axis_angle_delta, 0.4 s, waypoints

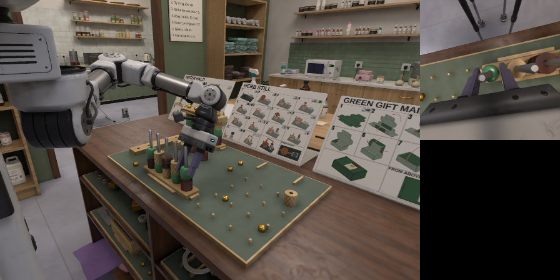R 515 -57 98, -50 -1 -87, -1 100 0, 40. Base. Camera 137 -560 431, 64 68 -36, 73 -69 1

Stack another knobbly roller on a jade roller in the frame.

position: 3.8 1.1 2.7; rotation: 0.00 -0.84 0.55 0.9
base: 0.0 0.0 0.0
